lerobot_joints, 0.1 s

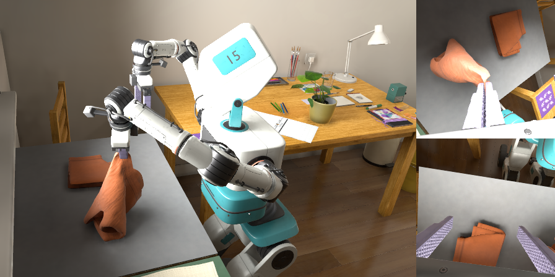R joints -6 128 40 108 -43 102 -141, 319 -303 1036, 0 0 -100, 0 100 0, 128. L joints 127 23 -97 66 142 -94 35, 462 39 1074, -11 -45 -89, -25 -85 46, 3. Torso joints 194. Base. Camera 670 1104 1739, -36 -80 -49, -92 37 8
{"right_j1.pos": -5.9, "right_j2.pos": 128.3, "right_j3.pos": 39.7, "right_j4.pos": 108.1, "right_j5.pos": -42.9, "right_j6.pos": 101.9, "right_j7.pos": -140.6, "right_grip.pos": 100, "left_j1.pos": 126.6, "left_j2.pos": 23.0, "left_j3.pos": -97.0, "left_j4.pos": 66.4, "left_j5.pos": 141.6, "left_j6.pos": -94.3, "left_j7.pos": 35.2, "left_grip.pos": 2, "t1.pos": 194.1, "forward.pos": 0.0, "left.pos": 0.0, "turn_left.pos": 0.0}

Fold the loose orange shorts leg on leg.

{"right_j1.pos": -5.9, "right_j2.pos": 128.2, "right_j3.pos": 39.6, "right_j4.pos": 108.1, "right_j5.pos": -43.0, "right_j6.pos": 101.9, "right_j7.pos": -140.6, "right_grip.pos": 100, "left_j1.pos": 127.5, "left_j2.pos": 23.7, "left_j3.pos": -96.4, "left_j4.pos": 65.8, "left_j5.pos": 142.7, "left_j6.pos": -93.3, "left_j7.pos": 39.9, "left_grip.pos": 0, "t1.pos": 194.0, "forward.pos": 0.1, "left.pos": 0.0, "turn_left.pos": 0.0}
